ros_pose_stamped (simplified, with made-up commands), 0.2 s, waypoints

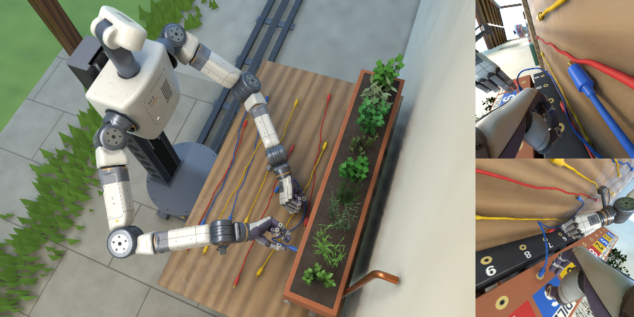R 712 -289 164, 97 -9 -21, -3 86 -50, 24, tips 15 28 124, 24 67 125, 6 67 125, -10 40 66, -21 39 59. L 723 -112 39, 88 -9 -47, 11 99 0, 0, tips 17 -39 106, 19 -51 108, 7 -43 68, -10 -41 61, -22 -40 55. Base. Camera 799 -553 1422, -26 35 -90, 91 40 -10
right_pose: {position: {x: 0.7117, y: -0.2894, z: 0.1638}, orientation: {x: -0.173, y: 0.759, z: -0.196, w: 0.597}}
right_gripper: {position: 0.0243}
right_thumb: {thumb_x: 0.0153, thumb_y: 0.0278, thumb_z: 0.1242}
right_index: {index_x: 0.0236, index_y: 0.0671, index_z: 0.1249}
right_middle: {middle_x: 0.0063, middle_y: 0.0671, middle_z: 0.1254}
right_ring: {ring_x: -0.0096, ring_y: 0.0402, ring_z: 0.0663}
right_little: {little_x: -0.0208, little_y: 0.0391, little_z: 0.0594}
left_pose: {position: {x: 0.7225, y: -0.1123, z: 0.0389}, orientation: {x: 0.046, y: 0.855, z: -0.027, w: 0.515}}
left_gripper: {position: 0.0000}
left_thumb: {thumb_x: 0.0174, thumb_y: -0.0390, thumb_z: 0.1063}
left_index: {index_x: 0.0192, index_y: -0.0508, index_z: 0.1080}
left_middle: {middle_x: 0.0069, middle_y: -0.0435, middle_z: 0.0685}
left_ring: {ring_x: -0.0097, ring_y: -0.0414, ring_z: 0.0607}
left_little: {little_x: -0.0216, little_y: -0.0401, little_z: 0.0554}
base: {forward: 0.0000, left: 0.0000, turn_left: 0.000}

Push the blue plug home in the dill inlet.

right_pose: {position: {x: 0.7123, y: -0.2902, z: 0.1596}, orientation: {x: -0.183, y: 0.740, z: -0.215, w: 0.611}}
right_gripper: {position: 0.0258}
right_thumb: {thumb_x: 0.0154, thumb_y: 0.0268, thumb_z: 0.1244}
right_index: {index_x: 0.0236, index_y: 0.0676, index_z: 0.1250}
right_middle: {middle_x: 0.0063, middle_y: 0.0675, middle_z: 0.1256}
right_ring: {ring_x: -0.0097, ring_y: 0.0404, ring_z: 0.0659}
right_little: {little_x: -0.0213, little_y: 0.0386, little_z: 0.0597}
left_pose: {position: {x: 0.7225, y: -0.1124, z: 0.0390}, orientation: {x: 0.046, y: 0.855, z: -0.027, w: 0.515}}
left_thumb: {thumb_x: 0.0179, thumb_y: -0.0411, thumb_z: 0.1054}
left_index: {index_x: 0.0193, index_y: -0.0498, index_z: 0.1062}
left_middle: {middle_x: 0.0068, middle_y: -0.0434, middle_z: 0.0690}
left_ring: {ring_x: -0.0098, ring_y: -0.0407, ring_z: 0.0612}
left_little: {little_x: -0.0213, little_y: -0.0402, little_z: 0.0553}
base: {forward: 0.0001, left: 0.0000, turn_left: 0.001}
